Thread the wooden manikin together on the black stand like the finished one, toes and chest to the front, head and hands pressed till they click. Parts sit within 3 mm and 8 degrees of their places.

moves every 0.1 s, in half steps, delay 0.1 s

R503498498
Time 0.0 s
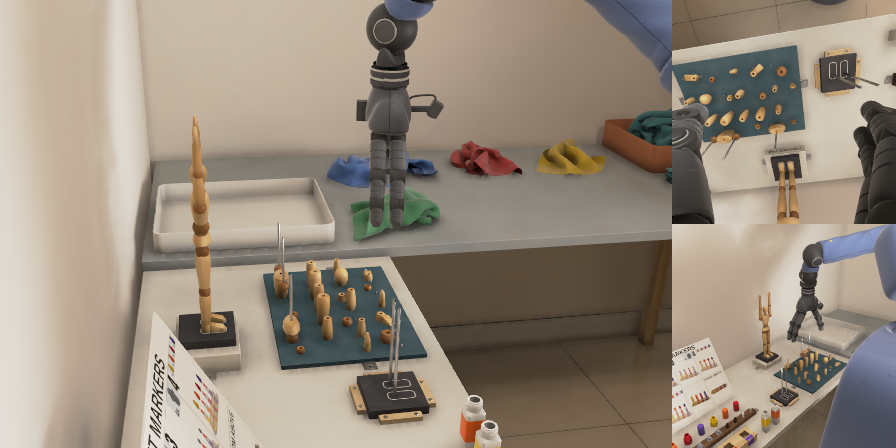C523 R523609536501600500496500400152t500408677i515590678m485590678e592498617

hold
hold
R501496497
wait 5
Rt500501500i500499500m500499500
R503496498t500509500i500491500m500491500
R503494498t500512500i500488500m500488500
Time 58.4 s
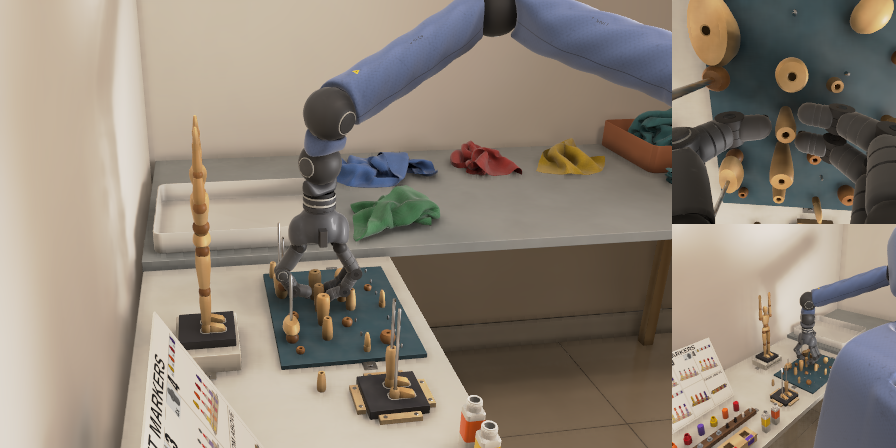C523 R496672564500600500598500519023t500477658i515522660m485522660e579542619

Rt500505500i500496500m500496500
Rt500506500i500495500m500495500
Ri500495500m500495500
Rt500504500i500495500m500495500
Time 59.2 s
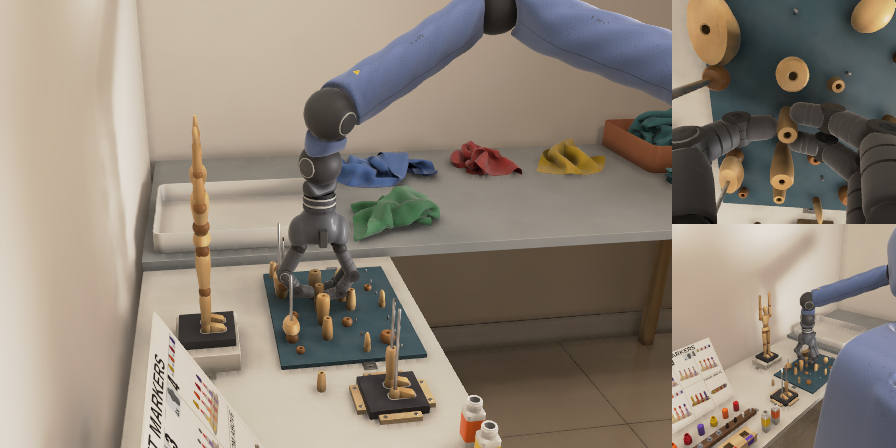C523 R496672564500600500598500519010t500481659i515514661m485514661e579541619

Rt500505497i500499498m500499498
hold
Ri500497499m500497499
hold
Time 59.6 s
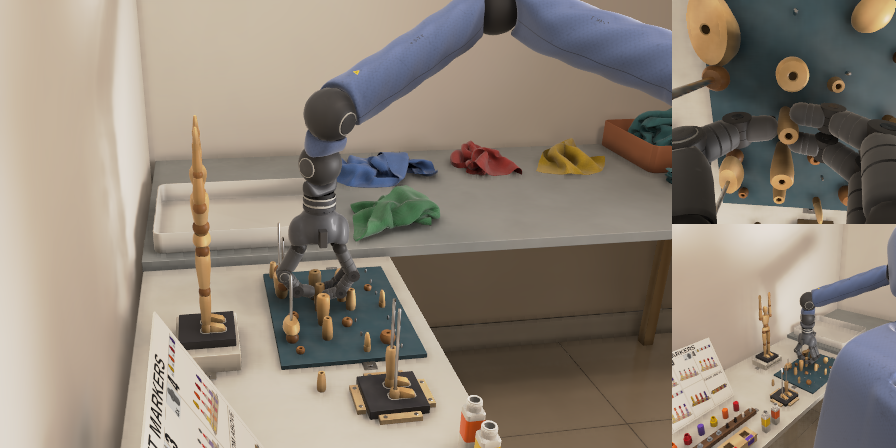C523 R496672564500600500598500519008t500484657i515514659m485514659e579541619

Rt500503499
hold
Ri500497499
R502496499t500504499m500497499
R502488499
R502476499
R502458496
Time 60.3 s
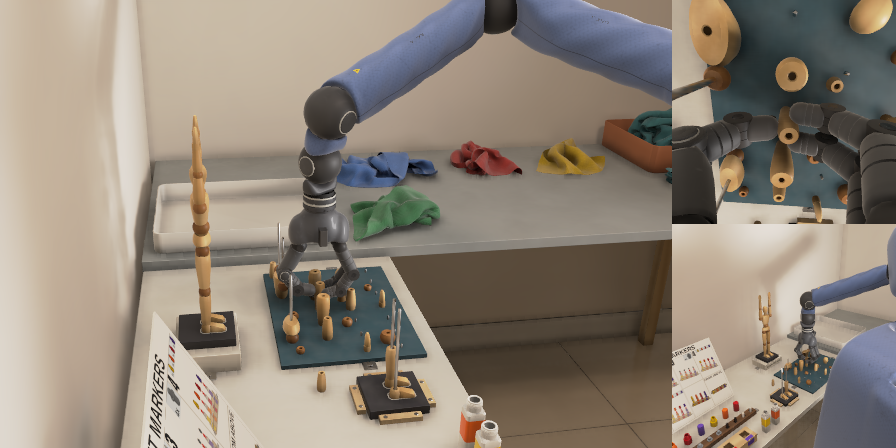C523 R496670564500600500598500519008t500484658i515514660m485514660e580540619

R504444492
R512426475500504500500
R520416455499508498500
R528420435499510498500
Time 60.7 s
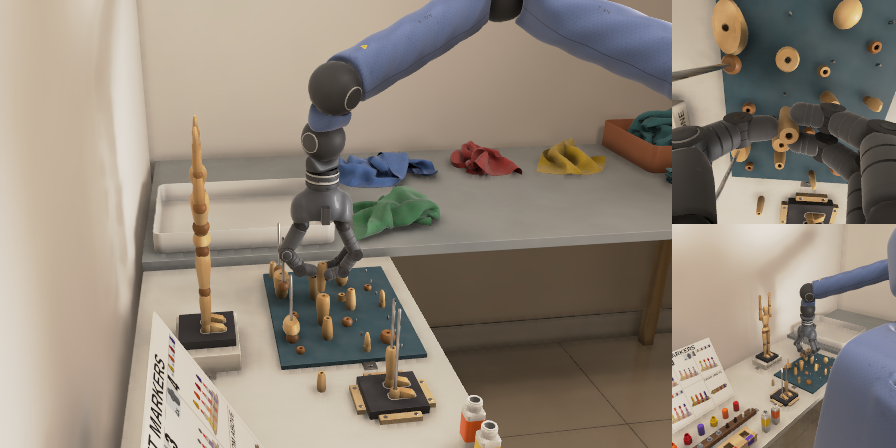C523 R498655559500600500599500516008t500484658i515514660m485514660e582532619

R535428420502510499500e495460475
R539438411502512499500e490464471
R541442407501512497500e490450461
R542450406499512498500e490442453
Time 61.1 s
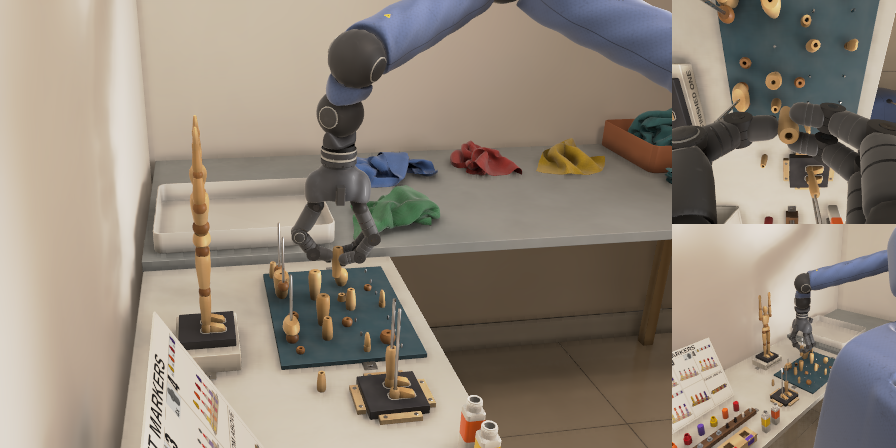C523 R506642541500600500600500508008t500484658i515514660m485514660e581522612

R542454406500514500500e490454456
R545458402499514498500e484472458
R544462400499514498500e479482459
R544464400499514498500e478484457
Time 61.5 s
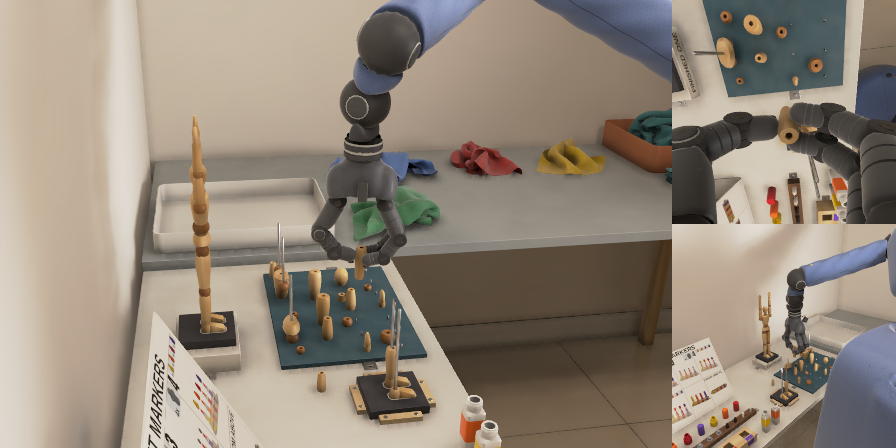C523 R515633521500600501600500497008t500484658i515514660m485514660e578513602

R545468399499514498500e482466445
R543476403499514498500e486454437
R540482410500512500500e483468444
R530494434500508500500e482496466
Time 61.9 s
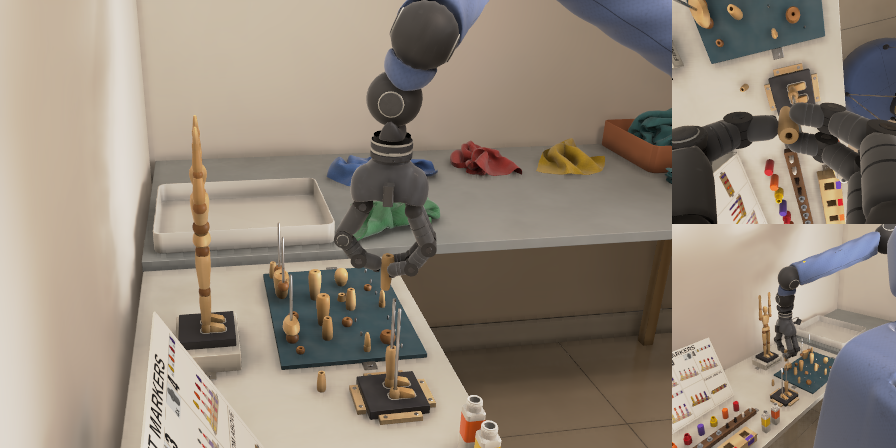C523 R524628500500600501599501487008t500484658i515514660m485514660e575505589

R518504456499506498500e484508480
R510504479
R504500492
hold
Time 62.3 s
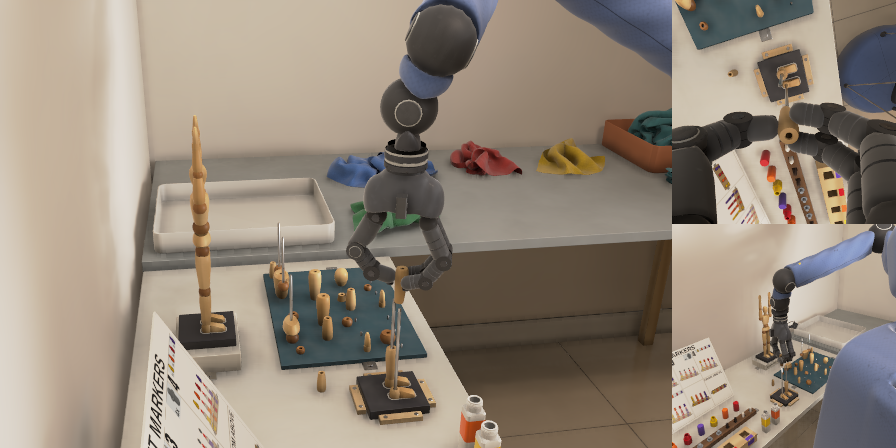C523 R527628495500600501599500484008t500484658i515514660m485514660e573505586

hold
R501504497501500497500
R501510497501500494500
R501514497
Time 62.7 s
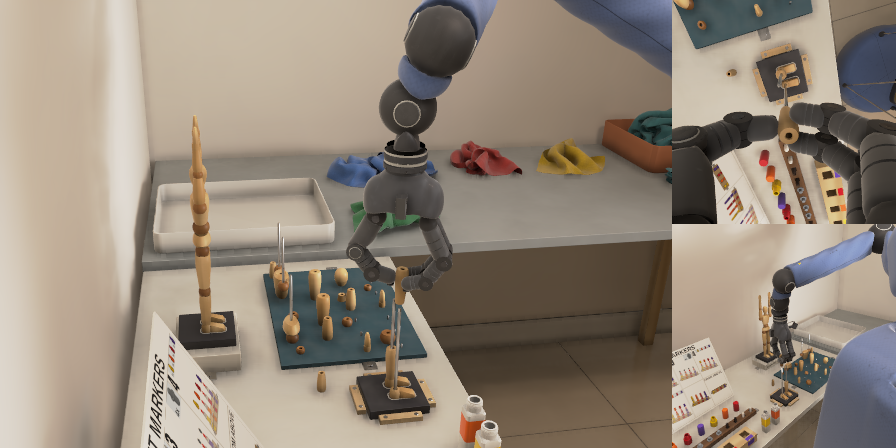C523 R527629494502600501599498484008t500484658i515514660m485514660e572506585

R502514496
R503512498
R502514499
R501526497
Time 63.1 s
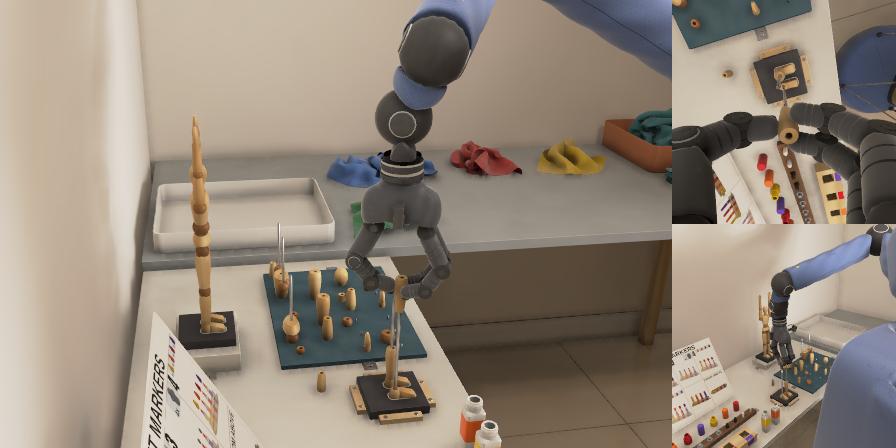C523 R527633495503600501599497484008t500484658i515514660m485514660e570509585

R501538497
R502548496
R502552496e482532498
R501552497e482532498
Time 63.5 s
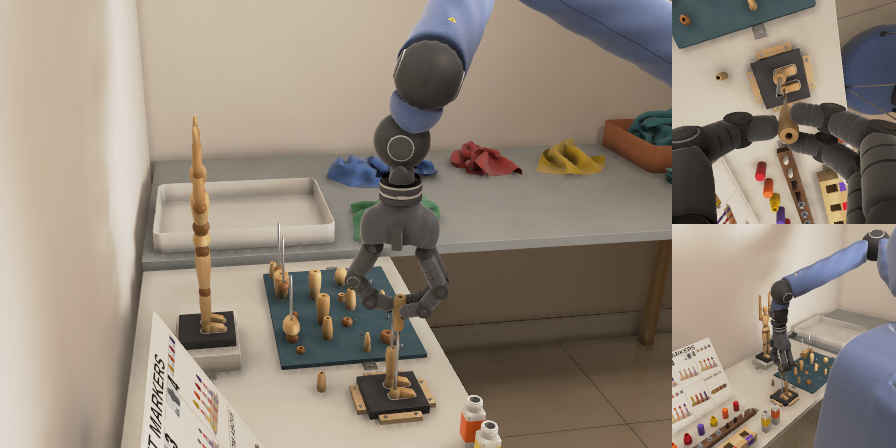C523 R527643494503600501599497484008t500484658i515514660m485514660e566515584

R502552496e482534498
R502552496
R503554498
R501550497
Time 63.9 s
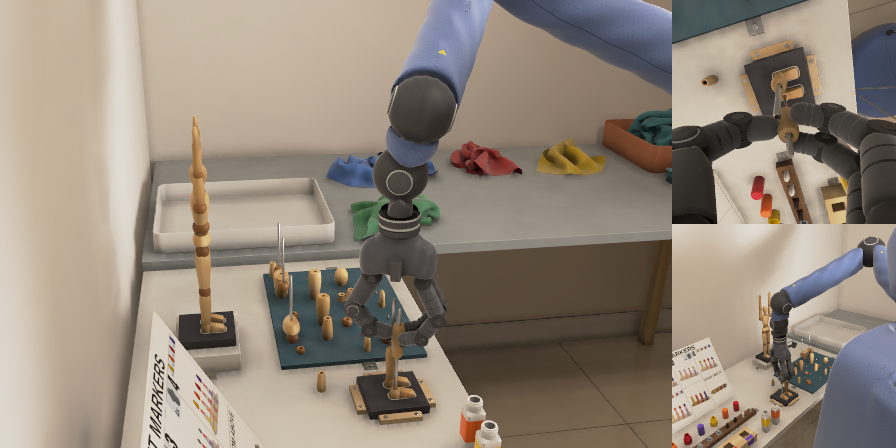C523 R527655494503600501599497484007t500484658i515514660m485514660e563522584

R501546497
R501534497i500496498
R502520496
R502508496
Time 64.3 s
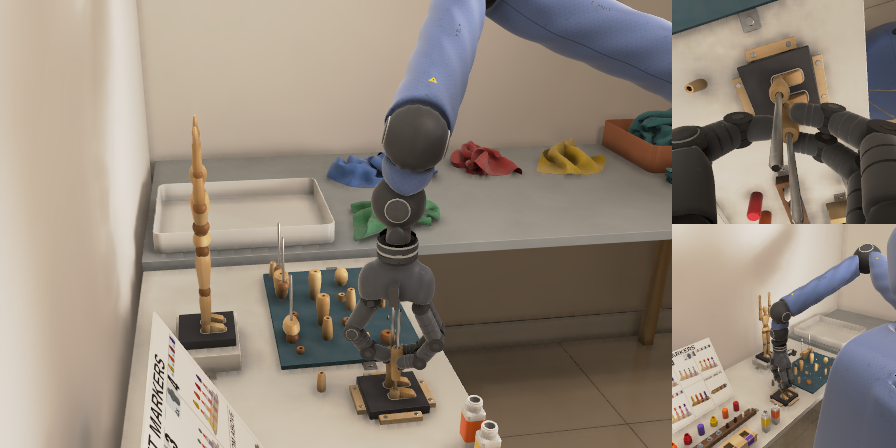C523 R527663494503600501599497484007t500484658i515514660m485514660e560528583

Rt500502499i500497499
Rt500501500i500499500m500499500
Rt500499500i500501500m500501500
Rt500498500i500502500m500502500
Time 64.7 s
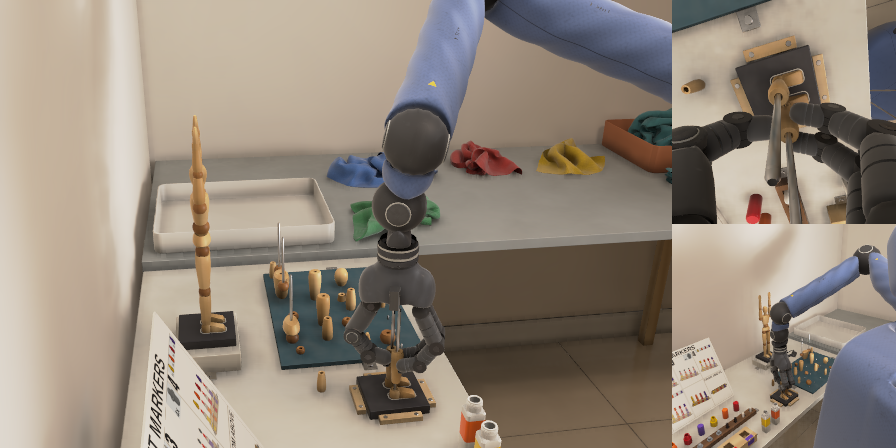C523 R527664494503600501599497484009t500483658i515515660m485514660e560528583

Rt500497500i500504500m500504500
Rt500496500i500504500m500505500
Rt500494500i500506500m500506500
Rt500496500i500504500
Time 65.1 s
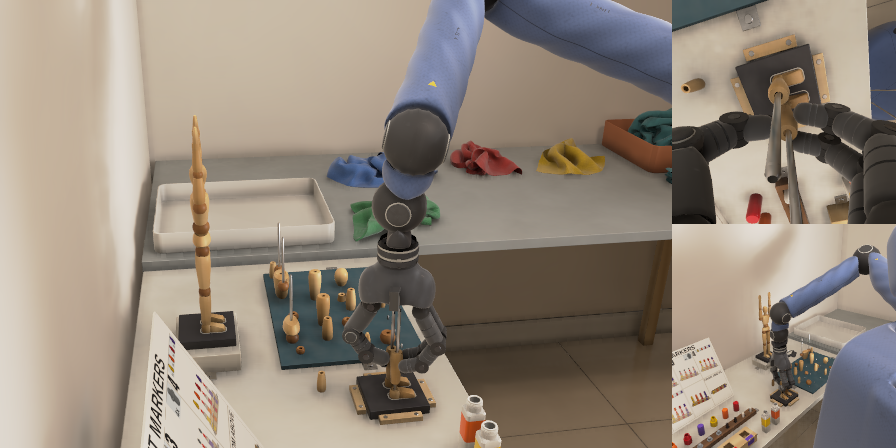C523 R527663494503600501599497484018t500479658i515519660m485519660e560528583

hold
hold
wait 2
R502478499e506486501
R502456499e512472504
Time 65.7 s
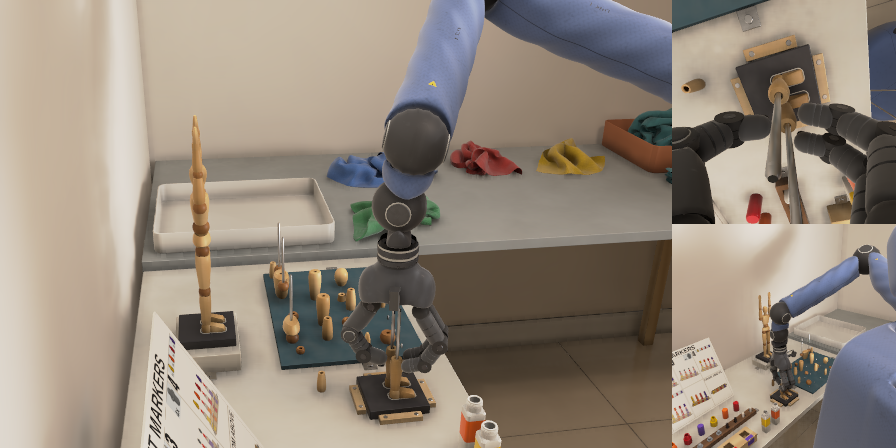C523 R527663494503600501599497484023t500477658i515522660m485521660e560527583

R501432497e521458505
R501416497e526450506
R501412497
R501424502t500501500i500499500
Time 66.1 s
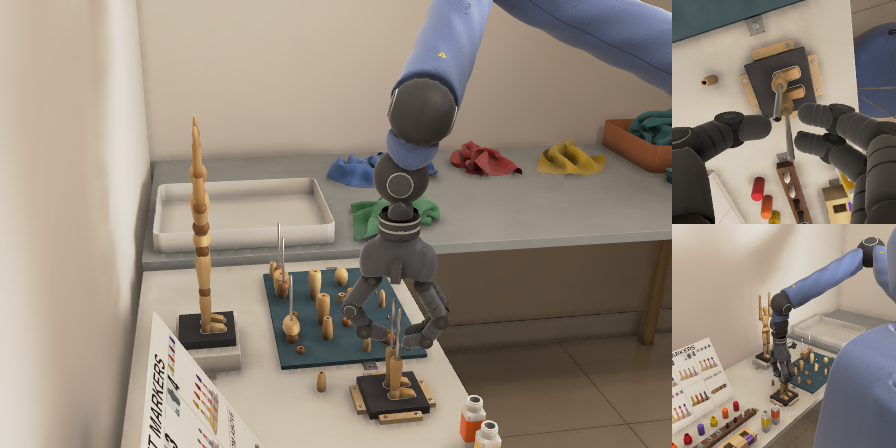C523 R527648494502600501599498484023t500477658i515522660m485521660e566516584

R490440514502496499500
R477454530500490500500
R464464554500482500500
R451472574500476500500e530482533
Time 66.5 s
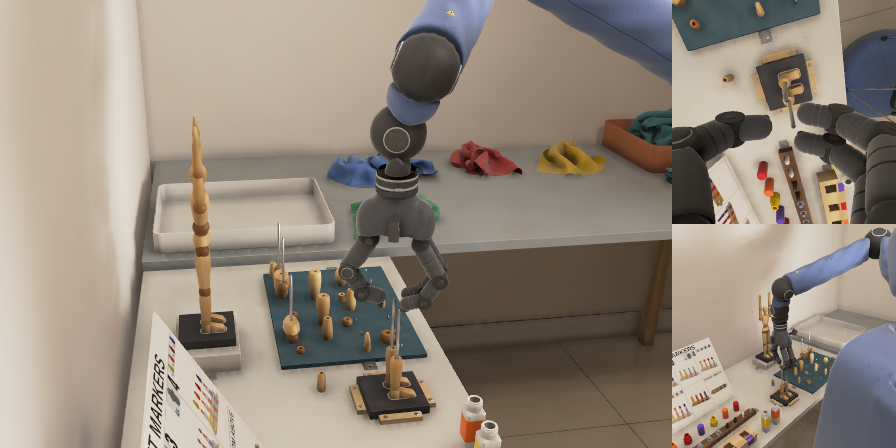C523 R523636499502600501599498490021t500477658i515521660m485521660e571510589

R446482580500474500500e526486531
R442488583501474502500
R444498581501474502500
R444508581501474502500
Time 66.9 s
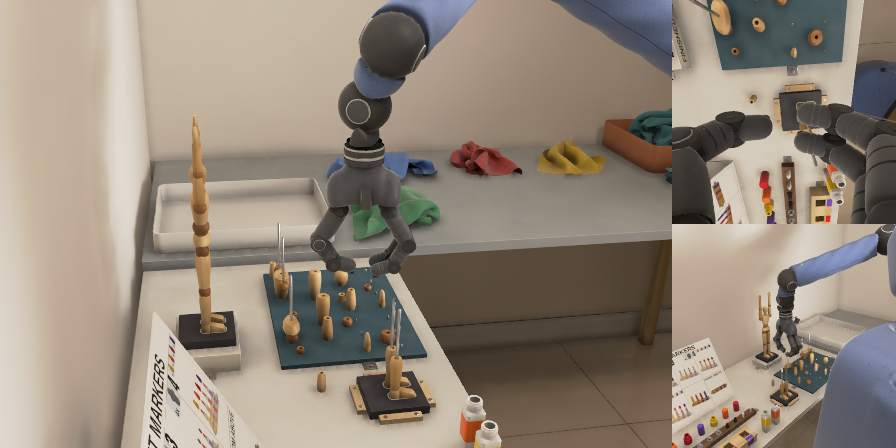C523 R511633517502600501600498509021t500478658i515521660m485521660e576508595

R444516584499474503500
R444522581499474503500e505514518
R447532579501474502500
R450540575502474503500
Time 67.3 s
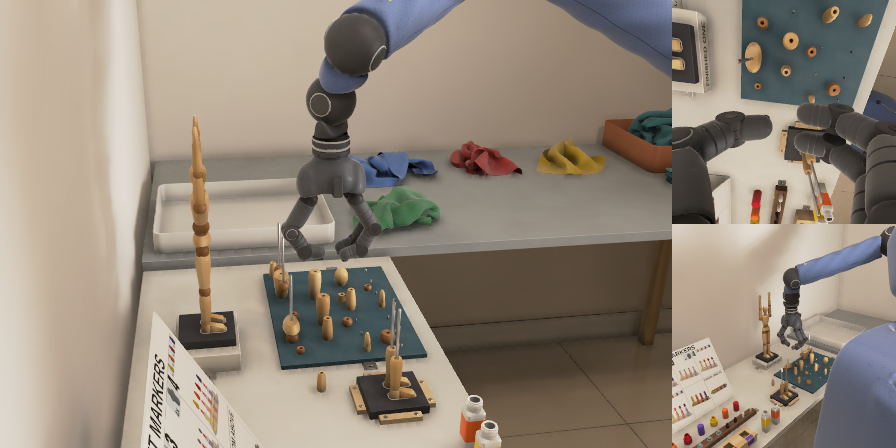C523 R499637536502600500596498529021t500478658i515521660m485521660e578511599

R452552569501478504500
R456562564499480503500e482566527
R464576554501482502500e476578526
R472586544501486502500e476572514
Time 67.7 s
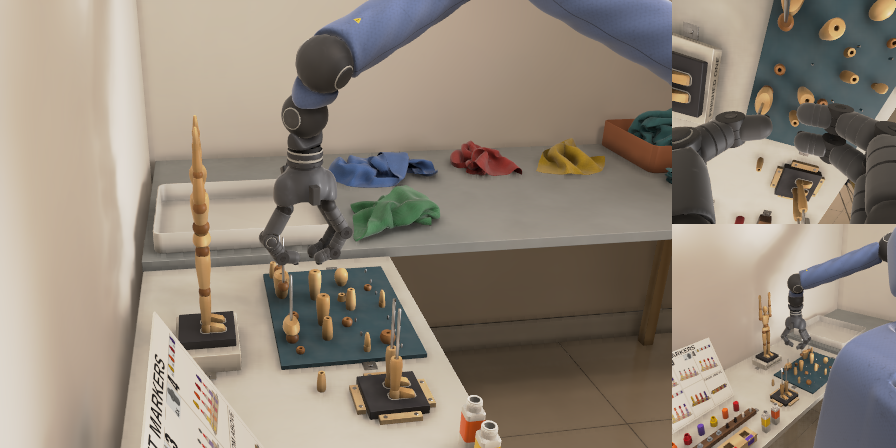C523 R488650551501600500590499544021t500478658i515521660m485521660e574522604

R480588528501490502500e477568509
R487584516e481582518
R496566508501498502500e485574517
R499546503
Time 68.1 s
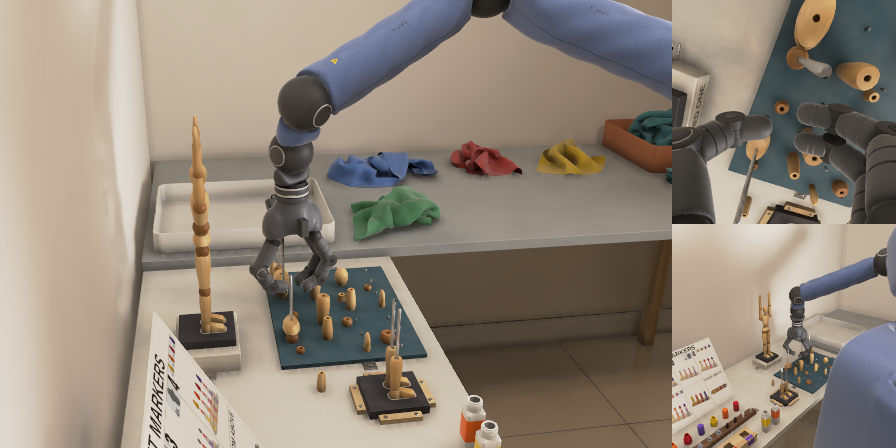C523 R484669558501600500587499550021t500478658i515521660m485521660e570537607

R501520497
hold
hold
hold
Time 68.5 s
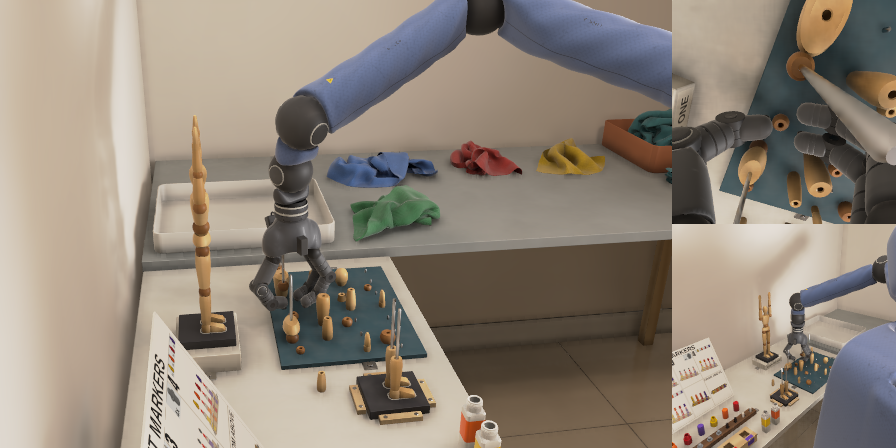C523 R484673558501600500586499550021t500478658i515521660m485521660e570539607

R498508497499498503500
R497518495
R499524496
R499522496
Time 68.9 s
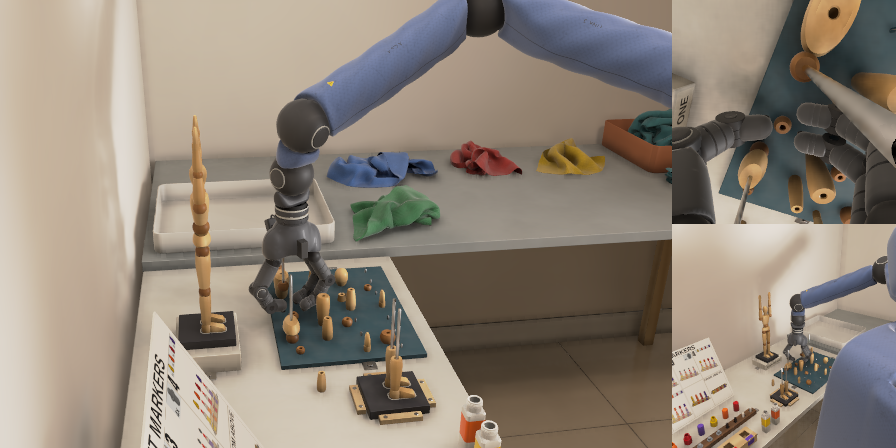C523 R484676557500600500586500551021t500478658i515521660m485521660e569541607

R501518497
R502510499
R502504499
Rt500504500i500496500m500496500
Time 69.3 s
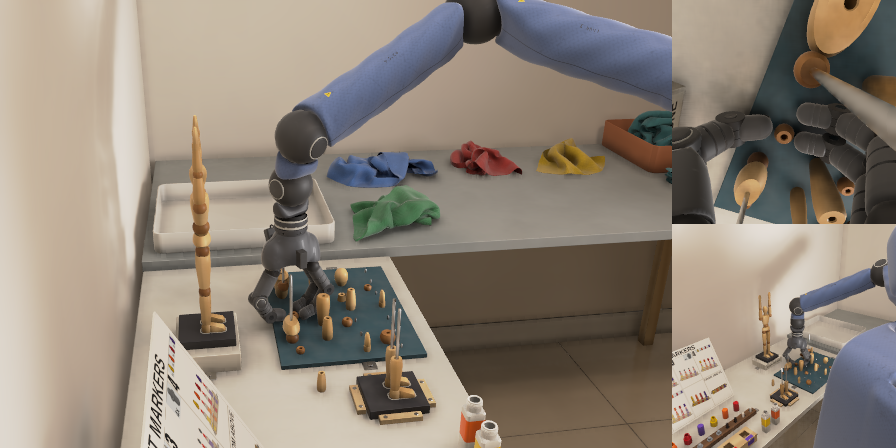C523 R484680557500600500586500551021t500478658i515521660m485521660e568543607

R501500497
Rt500504501i500496501m500496501
Rt500503501i500496501m500496501
Rt500498501i500496501m500501501
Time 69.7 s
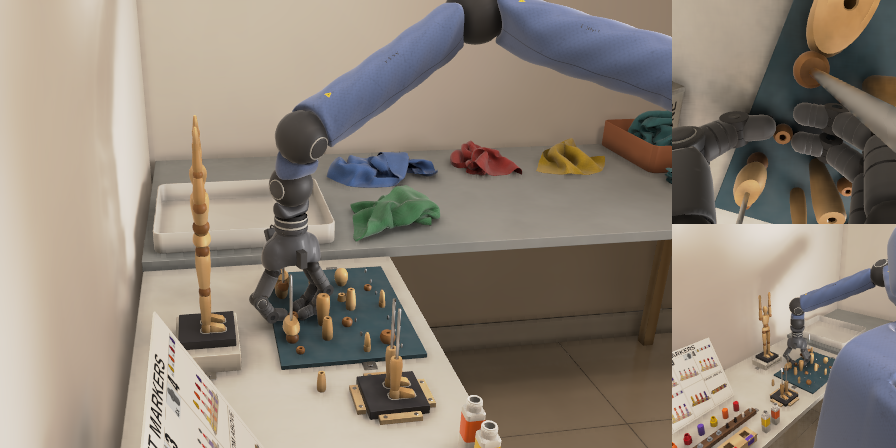C523 R484680557500600500586500551014t500481658i515517660m485518660e568543606

Rt500498500i500495500
Ri500495500
Ri500495500
Ri500495500
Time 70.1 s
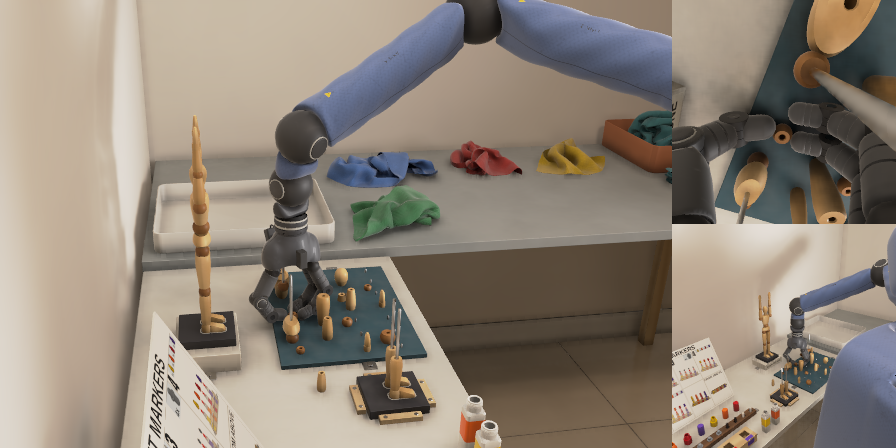C523 R484680557500600500586500551012t500480658i515512660m485518660e568543606

Rt500501500i500499500
Rt500503499m500499500
Rt500504499i500500499m500497500
hold
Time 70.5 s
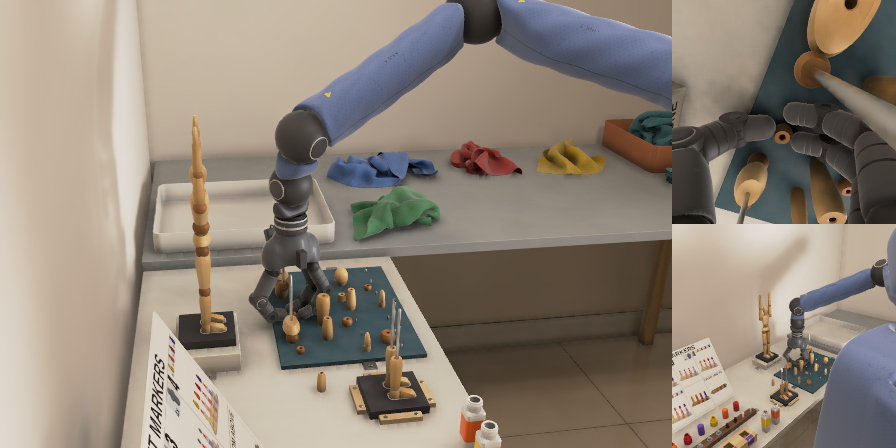C523 R484680557500600500586500551010t500481658i515509659m485518659e568544606

Ri500499500
hold
Rt500502499
Ri500499500
Rt500503499
R502492496
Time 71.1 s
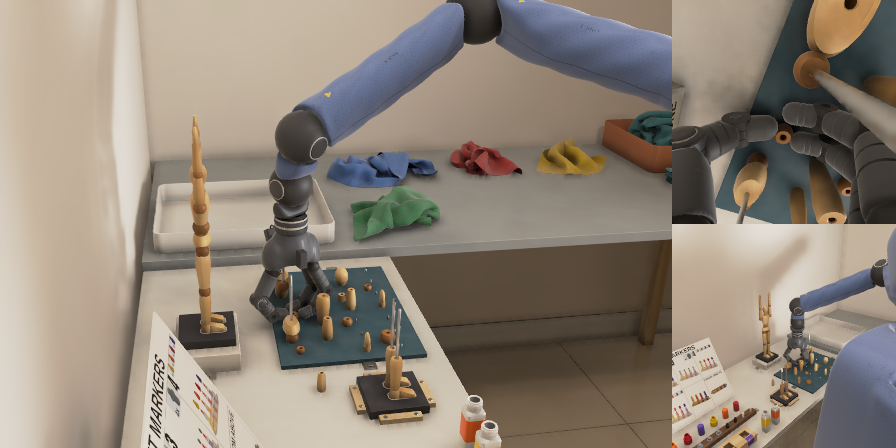C523 R484680557500600500586500551007t500483658i515508659m485517659e568544606

R502480496
R502466499m500495498
R502450499
R503432498
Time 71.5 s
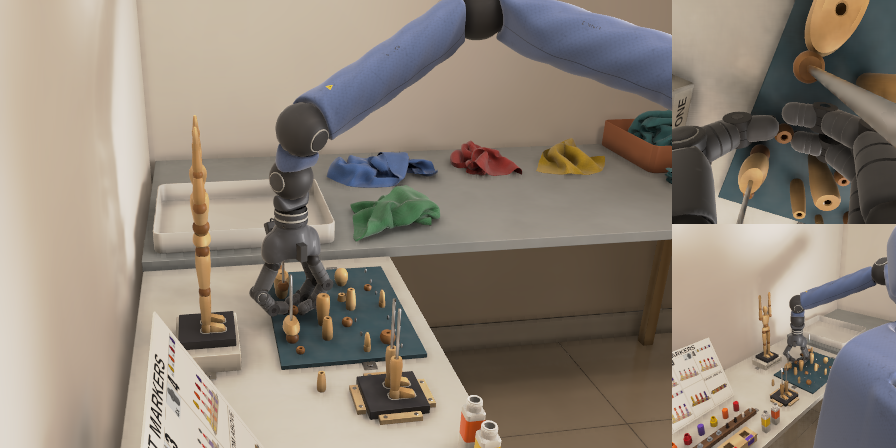C523 R484674557500600500586501551007t500483658i515507659m485517660e570540607

R505414497e516450499
R511408488
R519412475
R531422457
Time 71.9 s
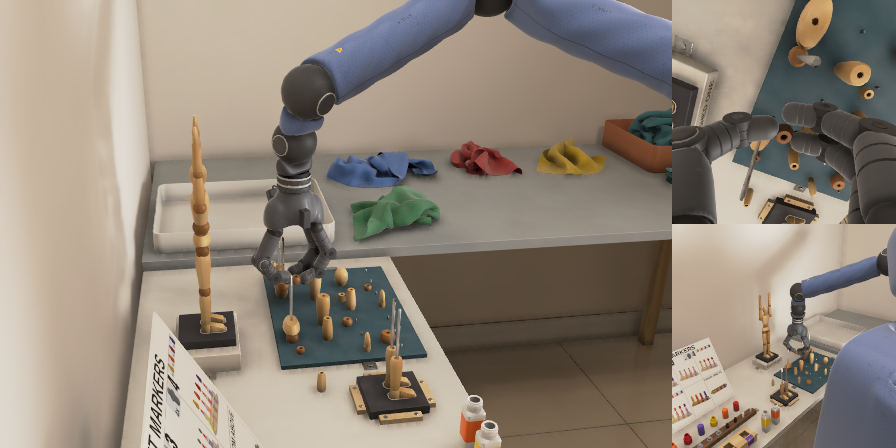C523 R486655555499600500586501551007t500483658i515507659m485517660e574528607

R544432444
R555442431
R559452426
R559460423e503474486
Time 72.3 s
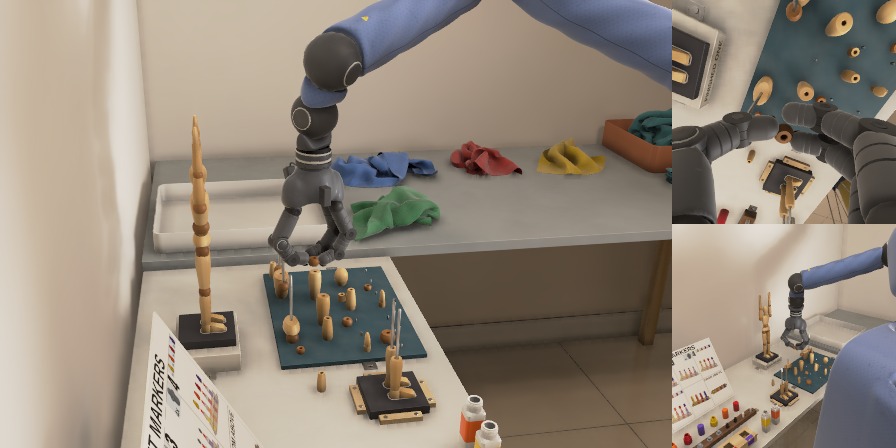C523 R496643541499600500586501551007t500483658i515507659m485517660e577521607

R560466421e500474483
R560468418
R563474418
R565480417
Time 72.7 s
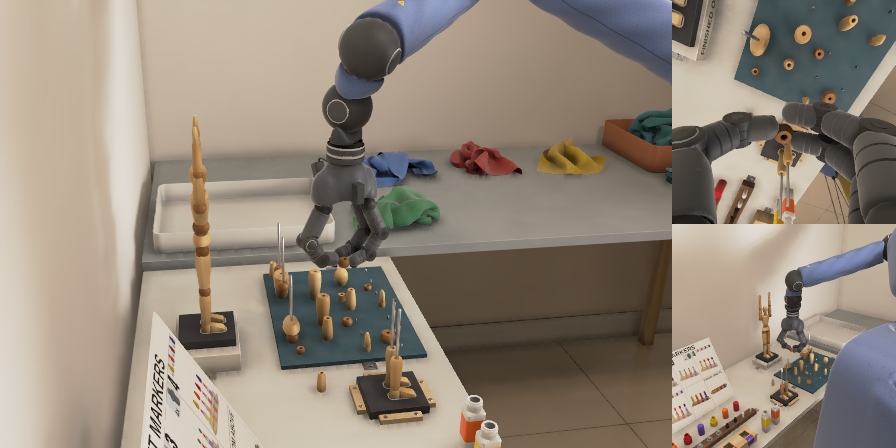C523 R509636524499600500586501551007t500483658i515507659m485517660e577515603

R563484418
R559488423e486490473
R555494429
R541504446
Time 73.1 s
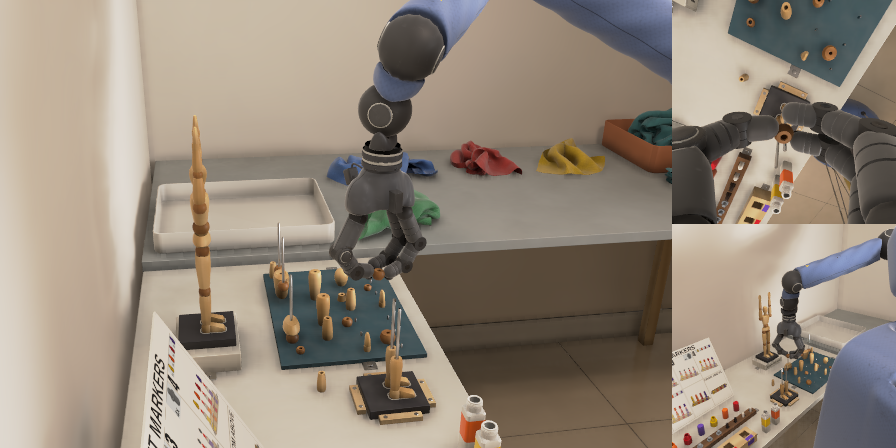C523 R522634508499600500586501551007t500483658i515507659m485517660e575512596

R525512466
R512508482
hold
hold
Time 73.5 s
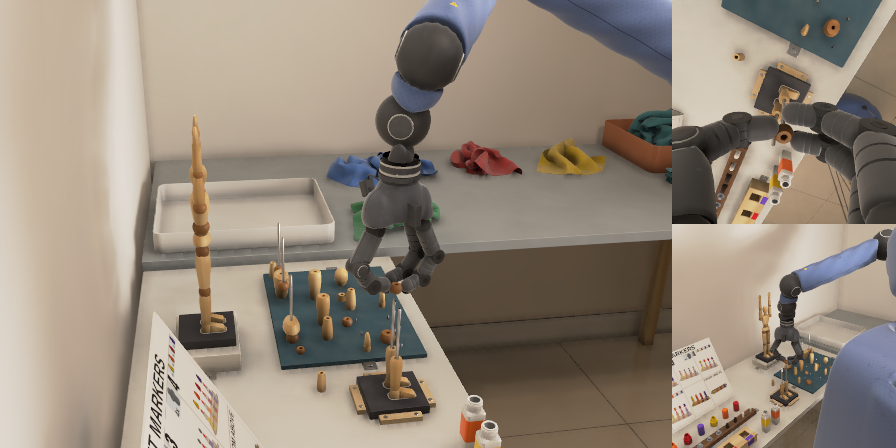C523 R525636504499600500586500551007t500483658i515507659m485517660e573513595

hold
R501506497
R501514497
R501516497
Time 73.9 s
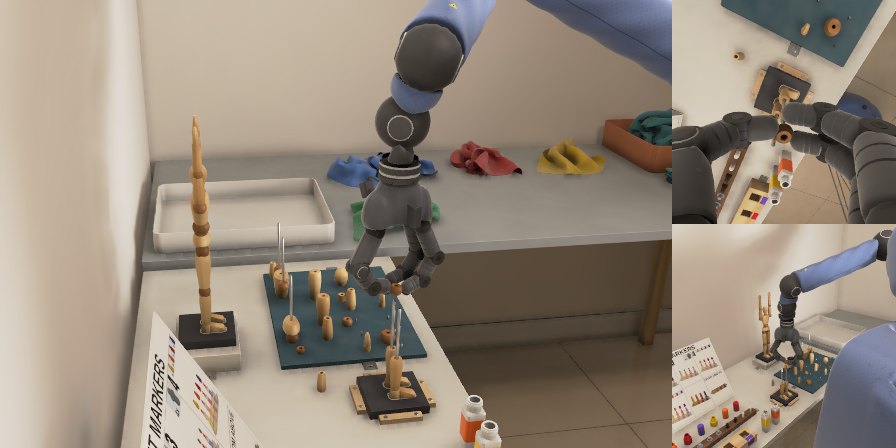C523 R525637504500600500586500551007t500483658i515507659m485517660e572515595

R501514497t500501500i500499500m500494497
R502514499
R502520499
R501532497
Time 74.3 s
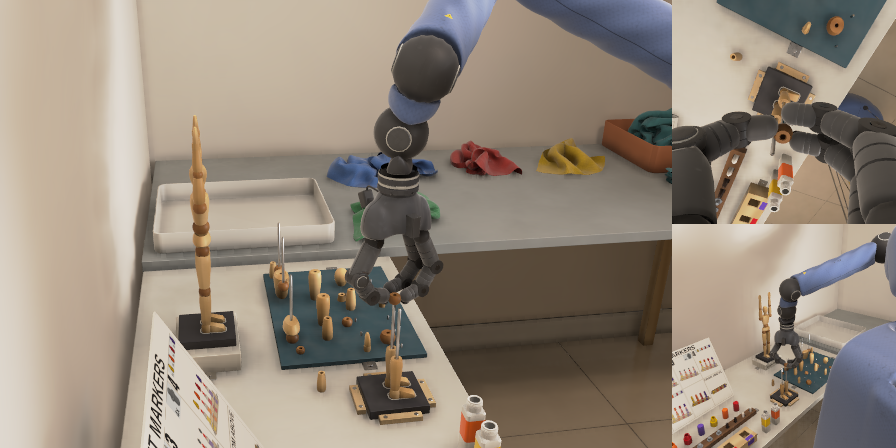C523 R525642504500600500586500551007t500482659i515507659m485516660e571517595

R501544497e487526499
R502550496
R501550497
R501548497
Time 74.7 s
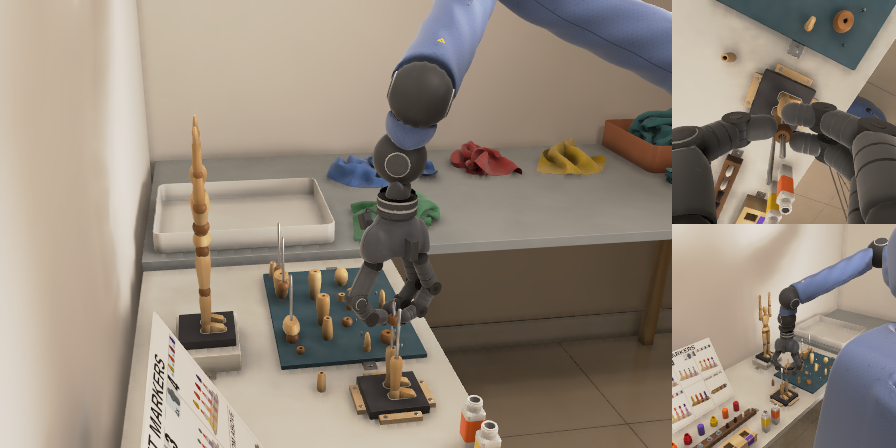C523 R525652504500600500586500551007t500482659i515507659m485516660e568523594

R501546497
R501534497
R501518497
R502506499
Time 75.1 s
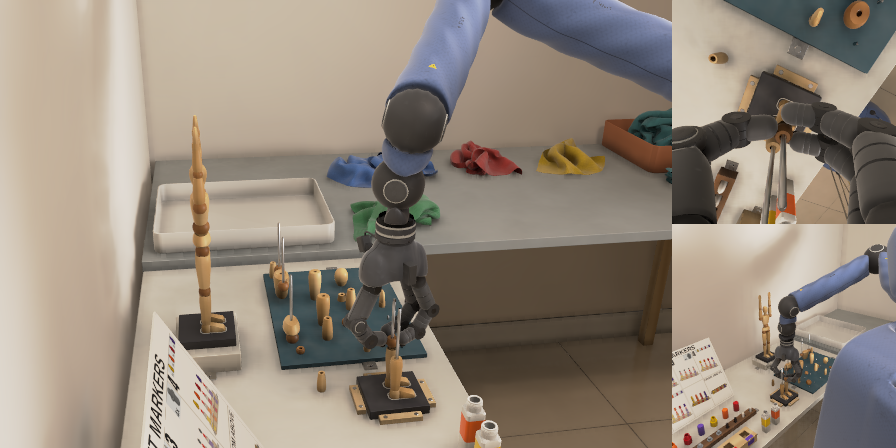C523 R525660504500600500586500551007t500482659i515507659m485516660e565529594

R502500499m500497499
Rt500501500m500499500
R501498497t500499500i500501500m500501500
Rt500498500i500503500m500502500
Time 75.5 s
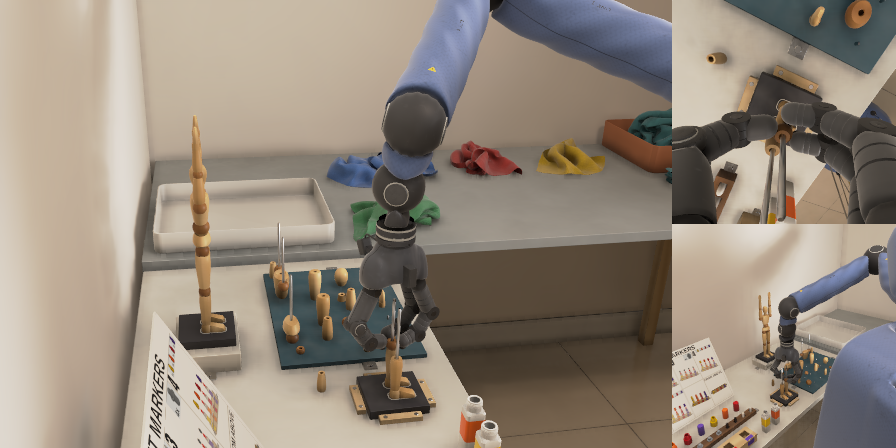C523 R525660504500600500586500551007t500482659i515507659m485517660e565529594

Rt500496500i500504500m500503500
Rt500495500i500505500m500504500
Ri500511501m500505500
Rt500498500i500511501m500502500
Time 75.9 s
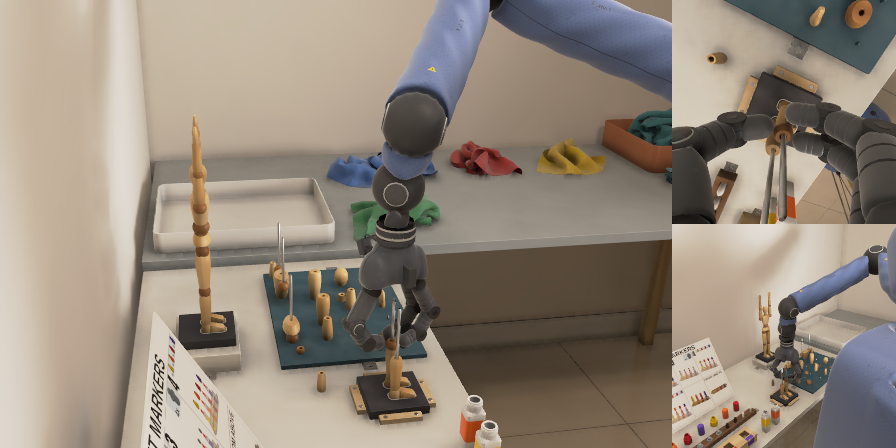C523 R525660504500600500586500551017t500477659i515512659m485521660e565529594

hold
Rt500501500m500499500
hold
hold
R502476499
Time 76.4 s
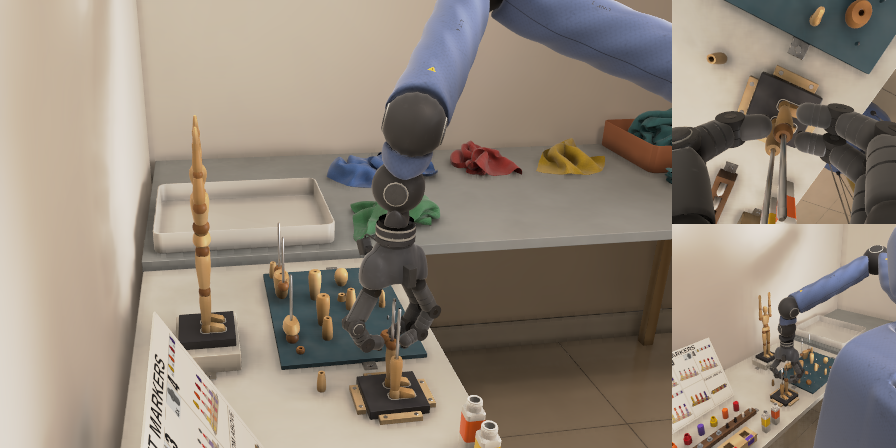C523 R525660504500600500586500551021t500477659i515521660m485521660e565529594

R502452499500502500500t500501499
R501426504500506500500t500503498i500499499m500498499e524456510
R499412513500514500500t500501500i500500501m500499500e532448515
R494408526500526500500t500502499i500499499m500499499e538454525
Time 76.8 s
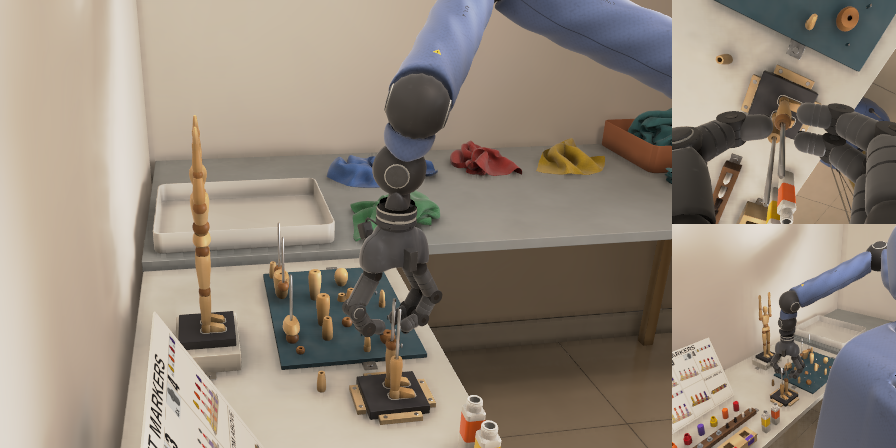C523 R525649505499600500588501548019t500479658i515521660m485521660e570520596

R488418542500538500500t500502499i500498499m500498499e540468533
R482448556500552500500e534490540
R477478566500562500500i500498500e528508544
R476510572499566498500t500498501i500500501m500500501e520524544
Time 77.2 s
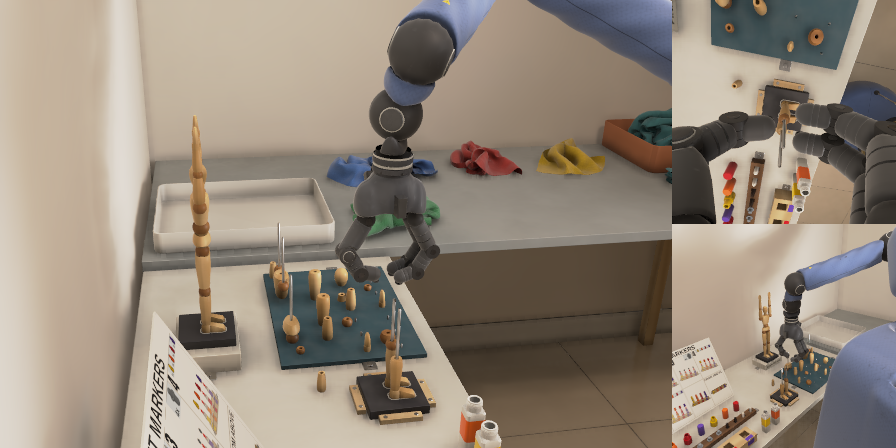C523 R522635515499600500598501517016t500481657i515519659m485519659e578516604

R476528572499566498500e519508531
R476546575502568499500e515514529
R477556573501568502500t500499501e509538535
R479568572500566500500e505562543
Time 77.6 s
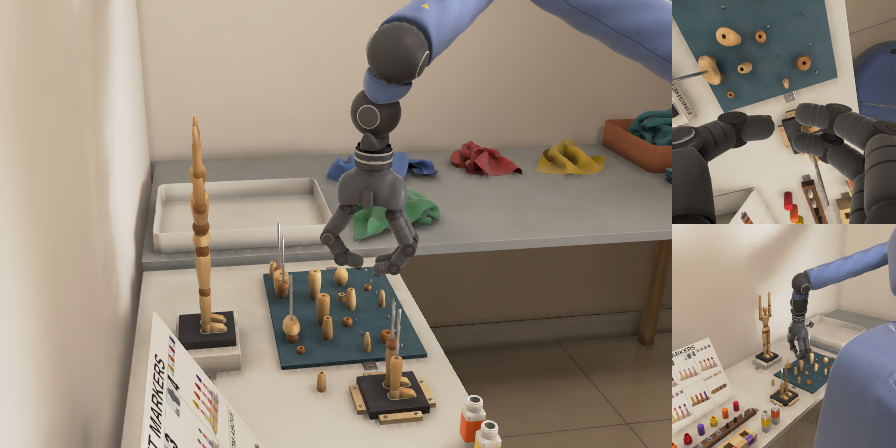C523 R516642531500600500595500468018t500479658i515519660m485519660e582521612

R476574572500566500500e504566541
R479576565501560502500e501564533
R482574556501552502500
R487562538501536502500
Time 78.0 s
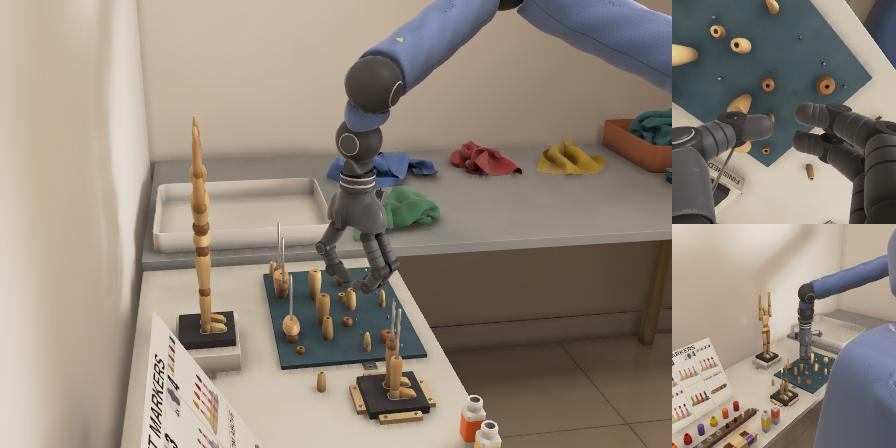C523 R511659547500600500569500428018t500479659i515519660m485519660e582534619

R493554522501522502500
R497546507501510502500
R500538500e493542507
R502522499e496534508
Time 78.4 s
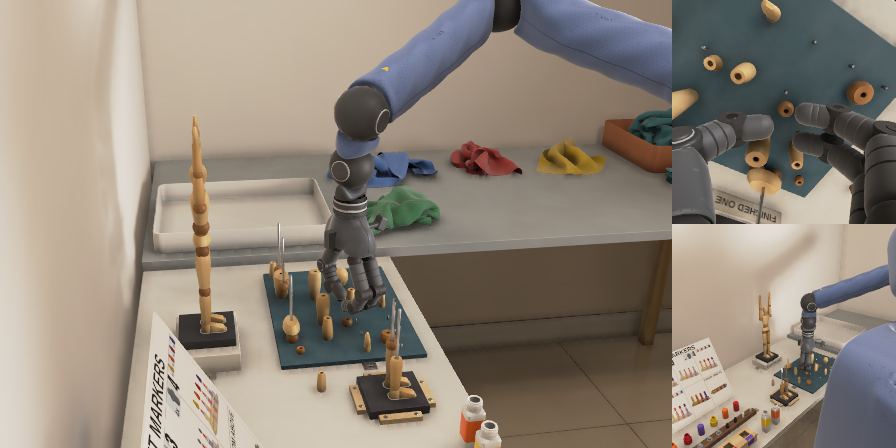C523 R510671551500600500558500418018t500479659i515519660m485519660e581543621

Re502514506
hold
R502496496
hold
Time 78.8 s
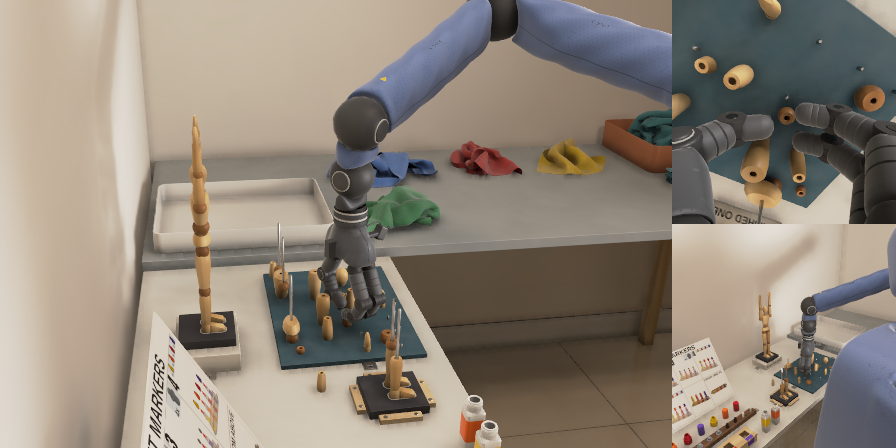C523 R510673552500600500558500419018t500479659i515519660m485519660e581544622

hold
hold
R501498497
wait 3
R502516499
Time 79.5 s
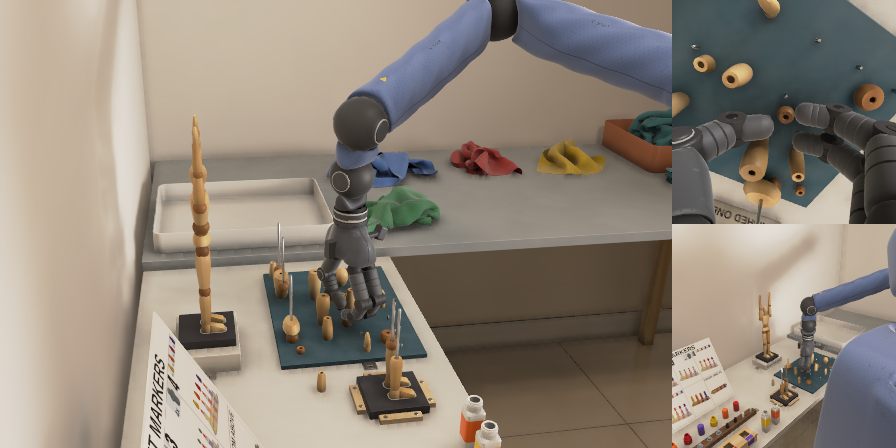C523 R510673551500600500558500419018t500479659i515519660m485519660e581544621

R502532499
R502532499
R501520497
R501510497
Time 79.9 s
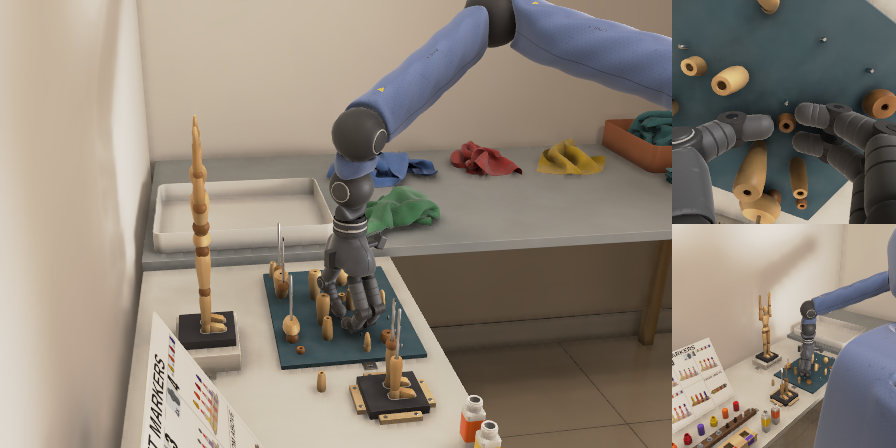C523 R510679552500600500558500419018t500479659i515519660m485519660e579548621

hold
Rt500505500i500496500m500496500
hold
Ri500496501m500496501
